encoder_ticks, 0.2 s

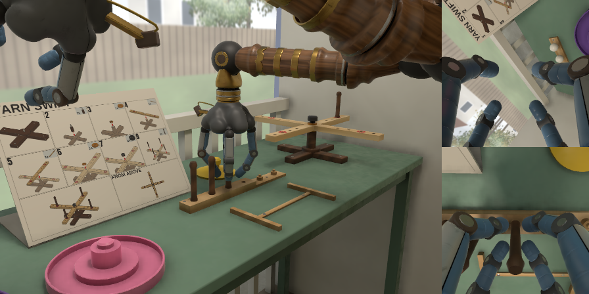R joints -51 7 39 88 -4 -93 152, 562 -106 66, 0 0 -100, -77 -64 0, 34, tips 0 -27 179, 27 -1 179, 0 27 179, -27 0 179. L joints 71 -24 -21 138 34 -80 -42, 504 421 356, 81 0 -58, -57 -14 -81, 70, tips 0 45 179, 45 0 179, 0 -45 179, -45 0 179. Torso joints 632. Base. Camera -20 666 382, 60 -76 -25, -79 -62 0
1469,2123,2493,3048,1999,994,3779,34,0,-27,179,27,-1,179,0,27,179,-27,0,179,2860,1777,1813,3613,2440,1135,1574,70,0,45,179,45,0,179,0,-45,179,-45,0,179,632,0,0,2048

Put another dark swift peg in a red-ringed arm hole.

1469,2123,2493,3048,1999,994,3779,28,0,-23,179,23,0,179,0,22,179,-23,0,179,2860,1777,1813,3613,2440,1135,1574,70,0,45,179,44,0,179,0,-45,179,-45,0,179,632,0,0,2048
